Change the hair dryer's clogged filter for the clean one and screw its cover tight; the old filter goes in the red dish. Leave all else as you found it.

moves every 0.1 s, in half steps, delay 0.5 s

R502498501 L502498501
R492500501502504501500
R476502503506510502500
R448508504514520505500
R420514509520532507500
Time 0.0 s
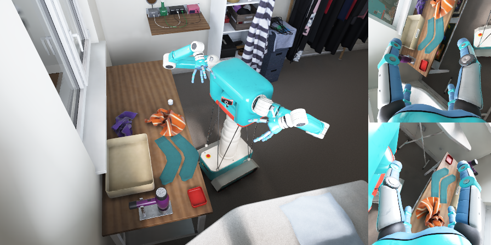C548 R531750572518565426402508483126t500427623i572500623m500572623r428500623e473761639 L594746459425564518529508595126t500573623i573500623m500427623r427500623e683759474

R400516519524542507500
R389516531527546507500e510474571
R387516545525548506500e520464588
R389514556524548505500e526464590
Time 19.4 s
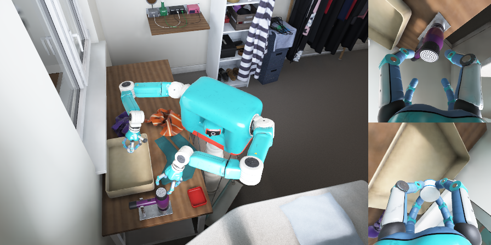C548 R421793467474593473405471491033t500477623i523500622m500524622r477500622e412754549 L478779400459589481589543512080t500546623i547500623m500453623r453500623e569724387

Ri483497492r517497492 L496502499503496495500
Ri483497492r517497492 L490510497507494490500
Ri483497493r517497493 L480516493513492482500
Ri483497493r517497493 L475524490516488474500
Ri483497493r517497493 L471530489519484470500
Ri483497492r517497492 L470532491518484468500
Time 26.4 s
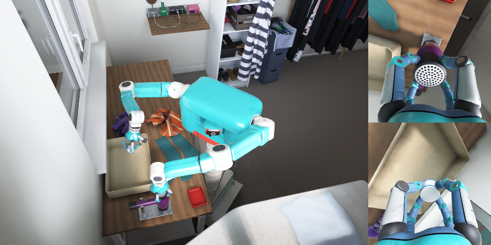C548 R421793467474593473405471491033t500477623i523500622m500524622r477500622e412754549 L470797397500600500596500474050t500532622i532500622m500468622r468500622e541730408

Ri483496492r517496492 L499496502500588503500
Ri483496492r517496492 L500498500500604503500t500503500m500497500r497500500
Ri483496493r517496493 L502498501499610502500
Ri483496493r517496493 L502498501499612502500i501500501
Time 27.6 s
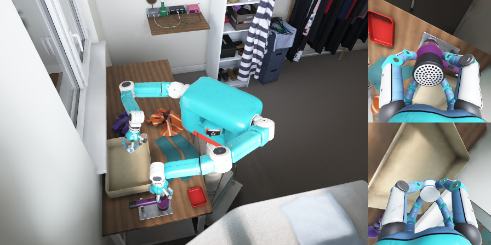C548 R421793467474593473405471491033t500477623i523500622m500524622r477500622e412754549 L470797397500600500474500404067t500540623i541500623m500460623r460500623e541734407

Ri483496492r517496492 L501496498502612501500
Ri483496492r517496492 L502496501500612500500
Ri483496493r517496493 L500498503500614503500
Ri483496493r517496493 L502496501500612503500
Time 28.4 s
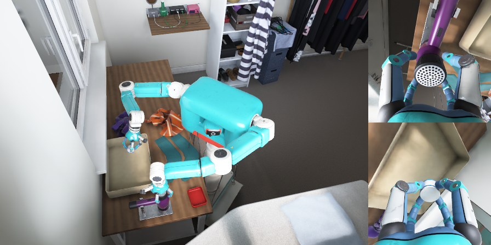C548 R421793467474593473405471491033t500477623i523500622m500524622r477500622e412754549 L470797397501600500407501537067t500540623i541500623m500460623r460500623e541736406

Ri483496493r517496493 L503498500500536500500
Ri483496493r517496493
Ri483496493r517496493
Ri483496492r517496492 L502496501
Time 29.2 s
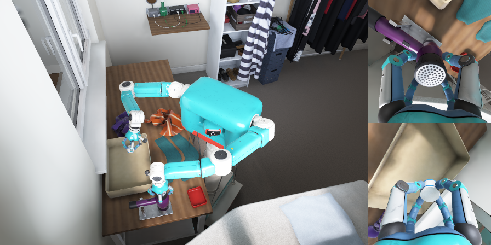C548 R421793467474593473405471491033t500477623i523500622m500524622r477500622e412754549 L470797397501600500496500600067t500540623i541500623m500460623r460500623e541738406

Ri483496493r517496493 Lt500501500r499500500
Ri483496492r517496492 Lt500486496i481500494m500519494r520500494
Ri483496492r517496492 L500498503500498500500t500472488i463500481m500537481r538500481
Ri483496492r517496492 L500498503500488500500t500465481i455500470m500545469r546500469
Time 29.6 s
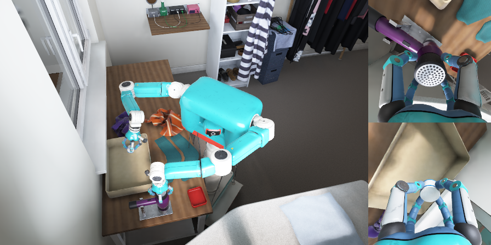C548 R421793467474593473405471491033t500477623i523500622m500524622r477500622e412754549 L470797397500600500495500600061t500537623i538500623m500463623r463500623e542737405

Ri483496493r517496493 L502496501500472500500m500544471r545500470
Ri483496493r517496493 L500496500500452500500
Ri483496493r517496493 L500496500500432500500t500467482
Ri483496492r517496492 L502496501500410500500i456500472
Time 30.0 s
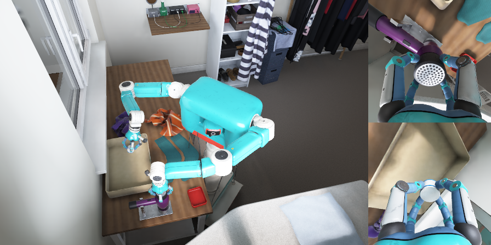C548 R421793467474593473405471491033t500477623i523500622m500524622r477500622e412754549 L470797397500600499494501600053t500534623i533500623m500468623r467500623e542737405

Ri483496492r517496492 L502496501500394500500
Ri483496492r517496492 L502496501500388497500
Ri483496493r517496493 L502496501500388497500
Ri483496493r517496493 L500496503498388499500
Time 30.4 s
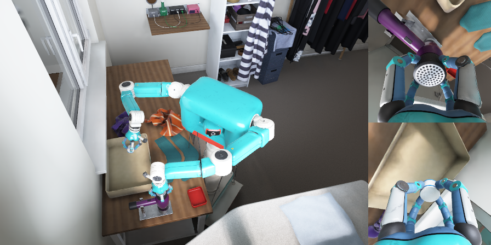C548 R421793467474593473405471491033t500477623i523500622m500524622r477500622e412754549 L470797397500600500467500594050t500532622i532500622m500469622r468500622e542737406

Ri483496493r517496493 L502496501500388500500
Ri483496492r517496492 L500496500500388500500e499490502
Ri483496492r517496492 L500496500500388497500
Ri483496492r517496492 L500496503500388497500
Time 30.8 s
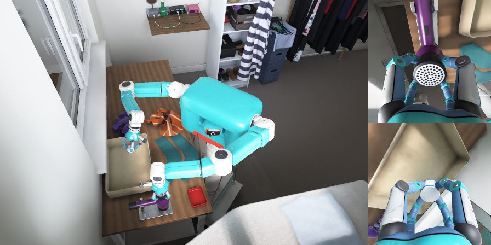C548 R421793467474593473405471491033t500477623i523500622m500524622r477500622e412754549 L470797397500600500415500553050t500532622i532500622m500469622r468500622e542737406

Ri483496493r517496493 L500496503498386499500
Ri483496493r517496493 L502496501500388500500
Ri483496493r517496493 L502496501500388500500
Ri483496492r517496492 L502496501500388497500
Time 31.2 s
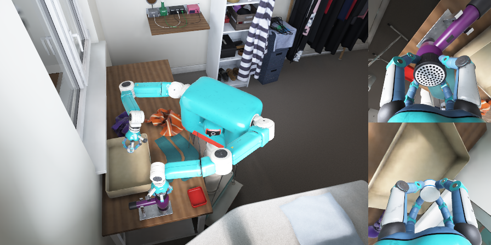C548 R421793467474593473405471491033t500477623i523500622m500524622r477500622e412754549 L470797397500600500404500472050t500532622i532500622m500469622r468500622e542735406

Ri483496492r517496492 L502496501500388497500
Ri483496492r517496492 L502496501501388498500
Ri483496493r517496493 L502496501500388500500
Ri483496493r517496493 L502496501498388499500
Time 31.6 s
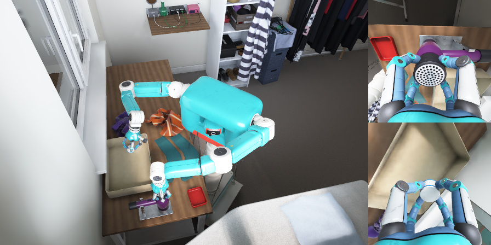C548 R421793467474593473405471491033t500477623i523500622m500524622r477500622e412754549 L470797397500600500456500410050t500532622i532500622m500469622r468500622e541734406

Ri483496493r517496493 L502496501500392497500
Ri483496492r517496492 L502496501501408498500
Ri483496492r517496492 L502496501500430500500
Ri483496492r517496492 L502492501500462500500
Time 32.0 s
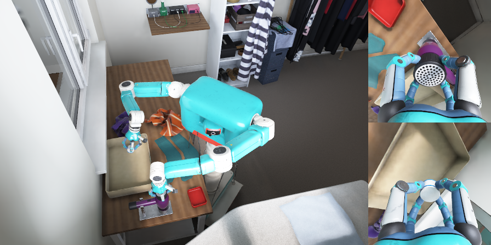C548 R421793467474593473405471491033t500477623i523500622m500524622r477500622e412754549 L470797397500600500547500412050t500532622i532500622m500469622r468500622e541732407

Ri483496493r517496493 L502484501
Ri483495493r517495493 L502474501
Ri483495493r517495493 L502468501
Ri483495492r517495492 L500470503
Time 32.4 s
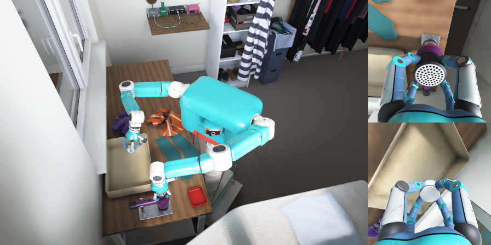C548 R421793467474593473405471491033t500477623i523500622m500524622r477500622e412754549 L470797397500600500592500460050t500532622i532500622m500469622r468500622e541731408

Ri483495492r517495492 L500478503
Ri483495492r517495492 L502488501
Ri483495493r517495493
Ri483495493r517495493 L502496501
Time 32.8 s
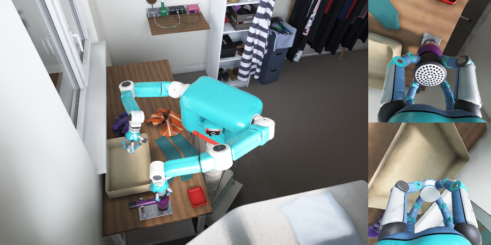C548 R421793467474593473405471491033t500477623i523500622m500524622r477500622e412754549 L470794397500600500597500476050t500532622i532500622m500469622r468500622e541729408

Ri483495493r517495493
Ri483495492r517495492
Ri483495492r517495492
Ri483495492r517495492
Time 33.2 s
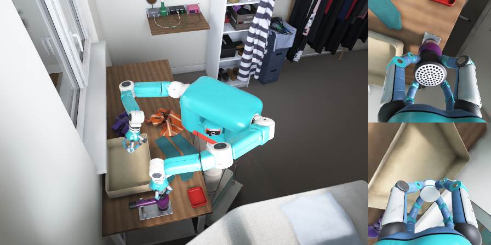C548 R421793467474593473405471491033t500477623i523500622m500524622r477500622e412754549 L470790397500600500597500475050t500532622i532500622m500469622r468500622e541727408

Ri483495493r517495493
Ri483495493r517495493 L500496503
Ri483495493r517495493 L502488504499502502500
Ri483495492r517495492 L507480510497504505500
Ri483495492r517495492 L518474523493510513500e541448473
Ri483495492r517495492 L530472537492516519500
Ri483495493r517495493 L539478552488520523500e563422474
Ri483495493r517495493 L542492565487522525500e550388516
Ri483495493r517495493 L544516566487524525500e522372565
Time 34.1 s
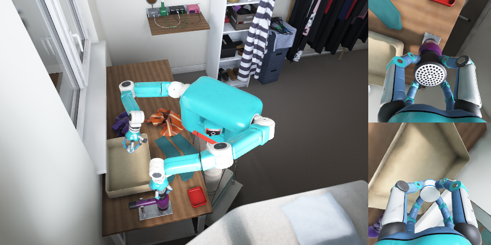C548 R421793467474593473405471491033t500477623i523500622m500524622r477500622e412754549 L470789397500600500597500475050t500532622i532500622m500469622r468500622e541726408

Ri483495492r517495492 L539544552487526525500e490394601
Ri483495492r517495492 L530572537487528518500e461446600
Ri483495492r517495492 L522590521489526505500
Ri483495493r517495493 L514602518495528489500
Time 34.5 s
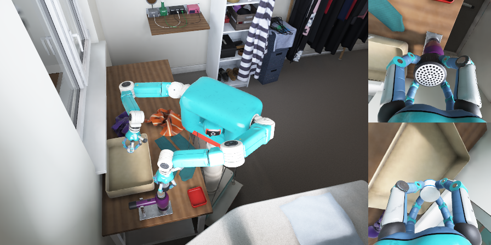C548 R421793467475593473405471491033t500477623i523500622m500524622r477500622e412754549 L475784404486599494593511464050t500532622i532500622m500469622r468500622e552713402

Ri483495493r517495493 L510606517501530474500
Ri483495493r517495493 L510604517506528467500
Ri483495492r517495492 L509602519507528466500
Ri483495492r517495492 L507594517508526469500
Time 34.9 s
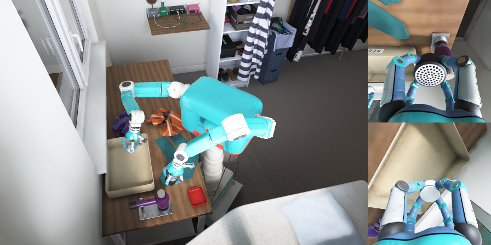C548 R421793467474593473405471491033t500477623i523500622m500524622r477500622e412754549 L482793415468594488581521445050t500532622i532500622m500469622r468500622e551692420

Ri483495492r517495492 L506584512506520477500
Ri483495493r517495493 L505568506505512486500
Ri483495493r517495493 L502548504502506494500
Ri483495493r517495493 L499528502
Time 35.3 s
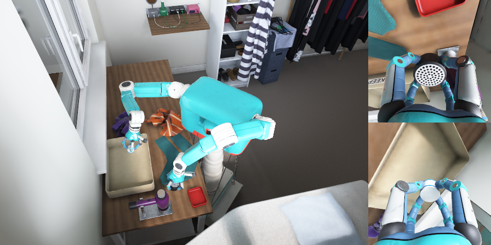C548 R421793467474593473405471491033t500477623i523500622m500524622r477500622e412754549 L485816419481598494570509429050t500532622i532500622m500469622r468500622e542708416

Ri483495492r517495492 L500514500
Ri483495492r517495492 L502504501
Ri483495492r517495492 L502500501
Ri483495493r517495493
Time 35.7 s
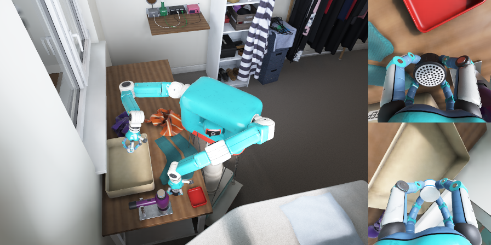C548 R421793467474593473405471491033t500477623i523500622m500524622r477500622e412754549 L487836421499600500559501419050t500532622i532500622m500469622r468500622e537730412

Ri483495493r517495493
Ri483495493r517495493
Ri483495492r517495492 Lt500481493i472500488m500528488r528500488
Ri483495492r517495492 L500500500501498498500t500498500i497500500m500503500r503500500
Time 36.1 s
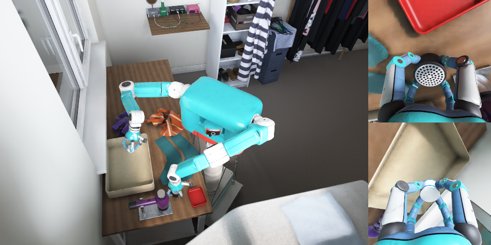C548 R421793467474593473405471491033t500477623i523500622m500524622r477500622e412754549 L487840421499600500558500419050t500532622i532500622m500469622r468500622e537734413

Ri483495492r517495492 L500500500501496498500t500501500i501500500m500499500r499500500
Ri483495493r517495493 Lt500502500i502500500m500498500r498500500
Ri483495493r517495493 L502496501t500503500i502500500m500497500r497500500
Ri483495493r517495493 L502484501499500502500t500504500i504500500m500495500r495500500
Ri483495492r517495492 L503464500498500506500t500504500i505500500m500495500r495500500
Ri483495492r517495492 L503440495495500514500
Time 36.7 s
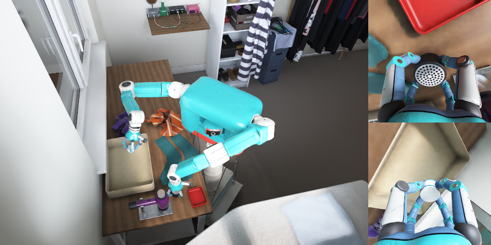C548 R421793467474593473405471491033t500477623i523500622m500524622r477500622e412754549 L487840421500600500559500419052t500533622i533500622m500468623r468500622e536734413

Ri483495492r517495492 L505420486492500521500t500501501
Ri483495493r517495493 L507404476489500529500i501500501e530390509
Ri483495493r517495493 L509394470487500532500r500500501e536380526
Ri483495493r517495493 L512388467485500531500e535382544
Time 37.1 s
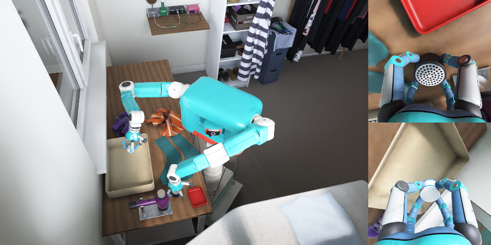C548 R421793467474593473405471491033t500477623i523500622m500524622r477500622e412754549 L487839421500600500560500420059t500537622i536500623m500465623r464500623e537733413

Ri483495492r517495492 L507390466488500523500e546406525
Ri483495492r517495492 L498394464494500508500
Ri483495493r517495493 L481410457501500491500
Ri483495493r517495493 L454434450509502477500
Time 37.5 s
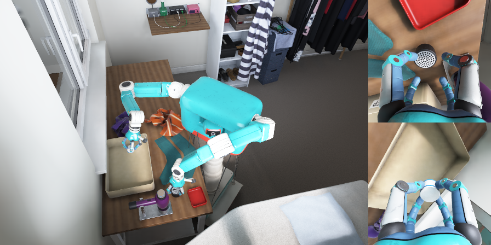C548 R421793467474593473405471491033t500477623i523500622m500524622r477500622e412754549 L487823418484599495559505420065t500539623i540500623m500461623r461500623e541714414

Ri483495493r517495493 L439458454512502469500
Ri483495492r517495492 L440480467513502472500
Ri483495492r517495492 L447494474511502478500
Ri483495492r517495492 L454504475508502481500
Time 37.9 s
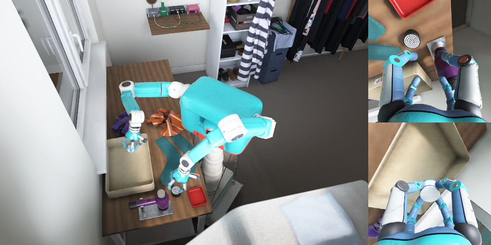C548 R421793467474593473405471491033t500477623i523500622m500524622r477500622e412754549 L488799410468594487558508419065t500539623i540500623m500461623r461500623e552694417

Ri483495493r517495493 L467518481507500483500
Ri483495493r517495493 L480528490504500488500
Ri483495493r517495493 L492524497502500494500
Ri483495492r517495492 L501514498
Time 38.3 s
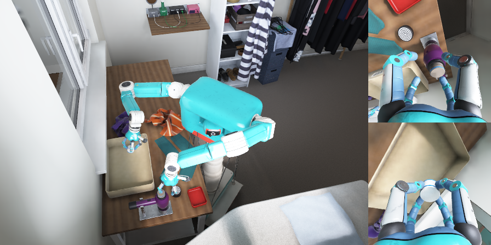C548 R421793467474593473405471491033t500477623i523500622m500524622r477500622e412754549 L476790400489599495558503419065t500539623i540500623m500461623r461500623e547711407

Ri483495492r517495492
Ri483495492m500483492r517495492 L500500500
Ri483495493r517495493
Ri483495493r517495493
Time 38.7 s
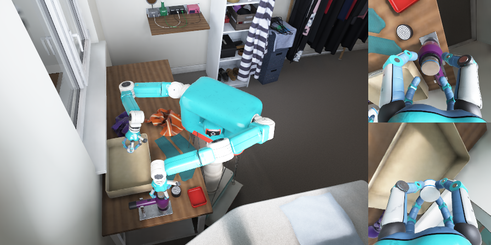C548 R421793467474593473405471491033t500477623i523500622m500524622r477500622e412754549 L470794397500600500558500419065t500539623i540500623m500461623r461500623e539723411

Ri483495493r517495493
Ri483495492r517495492
Ri483495492r517495492
Ri483495492r517495492
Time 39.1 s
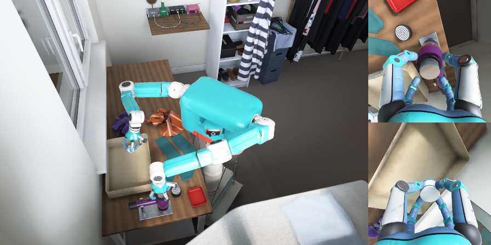C548 R421793467474593473405471491033t500477622i523500622m500524622r477500622e412754549 L470796397500600500558500419065t500539623i540500623m500461623r461500623e539726412

Ri483495493r517495493 Lt500494500i494500500m500505501r506500500
Ri483495493r517495493 L500496503500502500500t500488500i488500500m500511501r512500500
Ri483495492r517495492 Lt500488500i487500500m500512501r513500500
Ri483495492r517495492 L499496502499502502500t500488500i487500500m500513500r513500500
Ri483495492r517495492 Lt500497499i495500498m500505498r505500498
Ri483495492r517495492 Lt500492497i489500496m500512496r511500496
Ri483495493r517495493 Lt500488495i483500493m500516493r516500493
Ri483495493r517495493 L502496501t500490496i486500495m500512495r512500495
Ri483495492r517495492 L502496501500506500500m500511496r511500496
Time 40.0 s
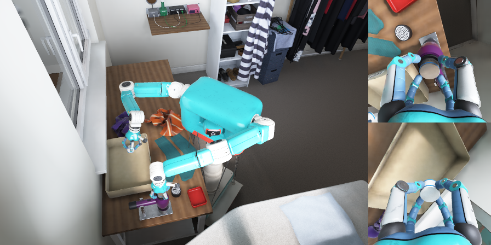C548 R421793467474593473405471491033t500477622i523500622m500524622r477500622e412754549 L470796397500600500558500418046t500529623i530500624m500469624r470500624e538726412

Ri483495492r517495492 L502494501500524500500
Ri483495492r517495492 L502492501500546500500
Ri483495492r517495492 L502490501500570500500t500490496i486500494m500513495r513500495
Ri483495492r517495492 L500490503502590501500t500488495i484500493m500515493r515500493
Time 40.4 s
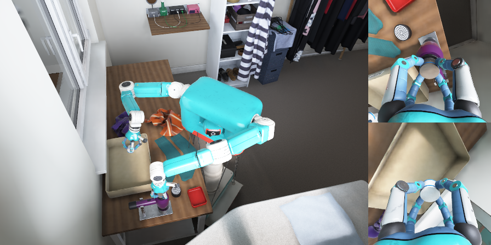C548 R421793467474593473405471491033t500477622i523500622m500524622r477500622e412754549 L469796397500600500557500418034t500524623i524500623m500477622r477500622e539725412

Ri483495492r517495492 L500488503500602503500t500487495i482500492m500517493r517500493
Ri483495492r517495492 L502488501500606503500
Ri483495492r517495492 L502488501499608502500
Ri483495492r517495492 L500486503500604500500m500516493r516500493
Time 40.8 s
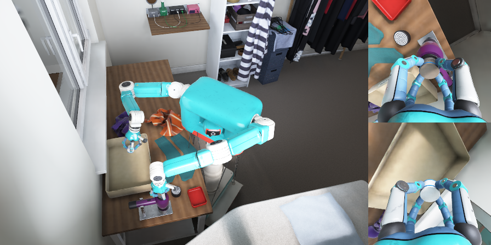C548 R421793467474593473405471491033t500477622i523500622m500524622r477500622e412754549 L469796397500600500535500406034t500524623i524500623m500476622r477500622e539726411

Ri483495492r517495492 L500484503502590501500t500491497i487501496m500511496r511501496
Ri483495492r517495492 L502484501502568501500t500491496i487501495
Ri483495492r517495492 L503478502500536500500t500490496i486501495m500512495r512501495
Ri483495492r517495492 L502472501t500491496i487501495m500511496r511501496
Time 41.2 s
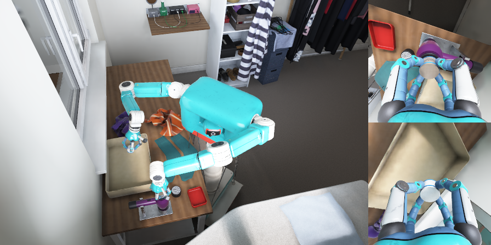C548 R421793467474593473405471491033t500477622i523500622m500524622r477500622e412754549 L469795397500600500462500408033t500524623i524500622m500477622r477500622e540727410

Ri483495492r517495492 L502474501i487501495
Ri483495492r517495492 L502480501i487501495r511501496
Ri483495492r517495492 L500488503
Ri483495492r517495492
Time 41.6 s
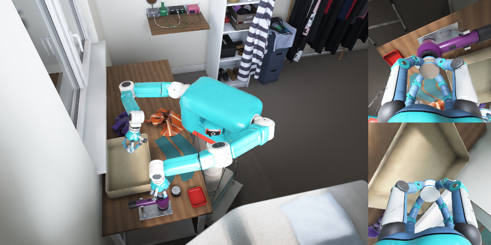C548 R421793467474593473405471491033t500477622i523500622m500524622r477500622e412754549 L469792397500600501417501445034t500524623i524500623m500477622r477500622e540727409

Ri483495492r517495492
Ri483495492r517495492
Ri483495492r517495492
Ri483495492r517495492
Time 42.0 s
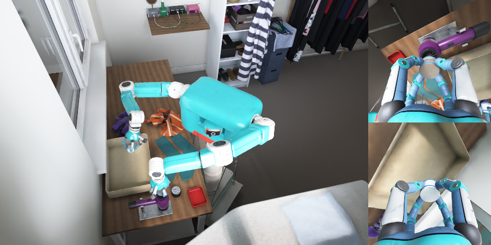C548 R421793467474593473405471491033t500477622i523500622m500524622r477500622e412754549 L470787397500600500416501446034t500524623i524500623m500476622r477500622e540725409

Ri483495492r517495492
Ri483495492r517495492
Ri483495492r517495492 L504496501499500502500
Ri483495492r517495492 L515494503497500505500
Rt500512495i483495492r517495492 L529494508494500508500e539456469
Ri483495492r517495492 L546498515493500513500e558442460
Ri483495492r517495492 L559502520492500514500i487501495r511501496
Rt500513494i483495492r517495492 L568508522490500517500i487501495r511501496
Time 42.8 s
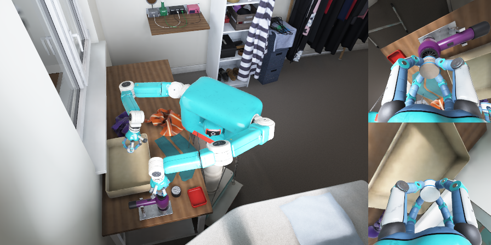C548 R421793467474593473405471491033t500477622i523500622m500524622r477500622e412754549 L469787397500600500416501446034t500524623i524500623m500476622r477500622e540725410

Ri483494492r517494492 L580526525488500521500i487501495r511501496
Ri483494492r517494492 L588542528487500522500i487501495r511501496
Rt500512495i483494492r517494492 L585554529488500523500i487501495r511501496
Ri483494492r517494492 L579564527489500522500i487501495r511501496
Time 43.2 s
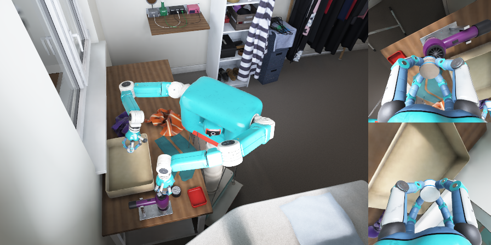C548 R421793467474593473405471491033t500477623i523500622m500524622r477500622e412754549 L476787399493600496416492446034t500524623i524500623m500476622r477500622e549716403

Ri483494492r517494492 L578572529492500514500i487501495r511501496
Rt500513494i483494492r517494492 L581578528495500507500i487501495r511501496
Ri483494492r517494492 L580580525499500504500i487501495r511501496
Ri483494492r517494492 L573574522i487502495r511502496
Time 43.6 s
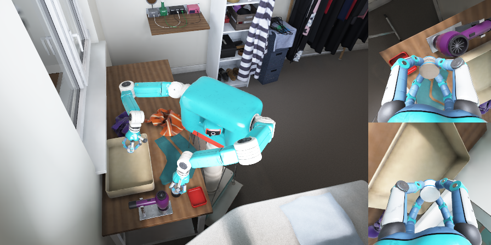C548 R421793467475593473405471491033t500477622i523500622m500524622r477500622e412754549 L493794403477596486419473448034t500524623i524500623m500476622r477500622e564704398

Rt500512495i483494492r517494492 L558558519i487502495r511502496
Ri483494492r517494492 L540538513i487502495r511502495
Ri483494492r517494492 L520518507i487502495r511502495
Rt500513494i483494492r517494492 L508504503i487502495m501511496r511502496
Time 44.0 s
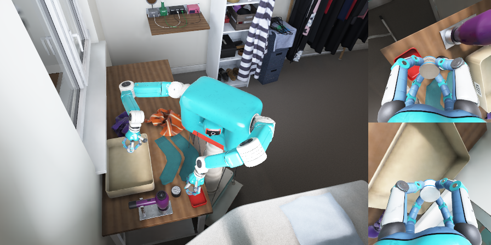C548 R421793467475593473405471491033t500477622i523500622m500524622r477500622e412754549 L510811409468593482422463450034t500524623i524500623m500476622r477500622e567704396

Ri483494492r517494492 Li487502495m501511496r511502496
Ri483494492r517494492 Li487502495m501511496r511502496
Rt500512495i483494492r517494492 Li487502495m501511496r511502496
Ri483494492r517494492 Li487502495m501511496r511502496
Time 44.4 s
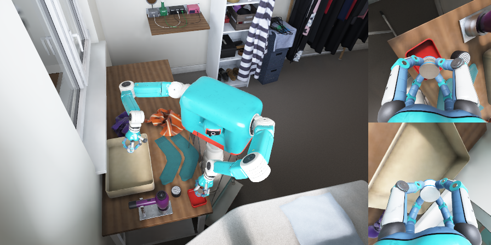C548 R421793467474593473405471491033t500477623i523500622m500524622r477500622e412754549 L521823413467593483422463450034t500524623i524500623m500476622r477500622e572718387

Ri483494492r517494492 Li487502495m501511496r511502496
Rt500513494i483494492r517494492 Li487502495m501511496r511502496
Ri483494492r517494492 Li487502495m501511496r511502496
Ri483494492r517494492 L497502500501500496500i487502495m501511496r511502496
Rt500512495i483494492r517494492 L493508500504500491500i487502495m501511496r511502496e475492514
Ri483494492r517494492 L487518501510500483500i487502495m501511496r511502496
Ri483494492r517494492 L481528499515498472500i487502495m501511496r511502496e453498525
Ri483494492r517494492 L481534499518500468500i487502495m501511496r511502496e452514522
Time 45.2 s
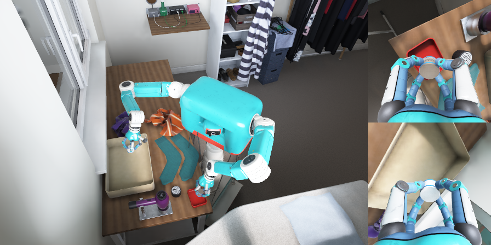C548 R421793467474593473405471491033t500477623i523500622m500524622r477500622e412754549 L521823413467593482422463450034t500524623i524500623m500476623r477500622e572719387

Rt500513494i483494492r517494492 L487536501518500468500i487502495m501511496r511502496e460528515
Ri483494492r517494492 L494534501516500474500i487502495m501511496r511502496e474538506
Ri483494492r517494492 L498532503512500484500i487502495m501511496r511502496
Rt500512495i483494492r517494492 L502522501504500491500i487502495m501511496r511502496
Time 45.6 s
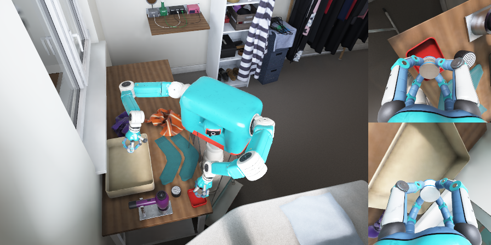C548 R421793467474593473405471491033t500477623i523500622m500524622r477500622e412754549 L520825413474596486420470448034t500524623i524500623m500476623r477500622e568718389

Ri483494492r517494492 L502512501i487502495m501511496r511502496
Ri483494492r517494492 L502504501t500490496i487502495m501511496r511502496
Ri483494492r517494492 L502500501i487502495m501511496r511502496
Rt500513494i483494492r517494492 Li487502495m501511496r511502496
